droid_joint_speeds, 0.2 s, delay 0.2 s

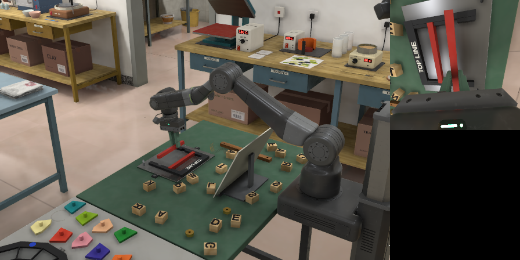R joints -4 71 37 2 82 -86, 744 -8 65, -17 2 -98, 98 0 -17, 15. Torso joints 533. Base. Camera -433 1418 1024, 54 -72 -43, -81 -59 -2

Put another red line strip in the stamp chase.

[0.00, 0.01, 0.01, 0.00, -0.03, -0.01, 0.94, 0.000, 0.000, 0.000, 0.00]
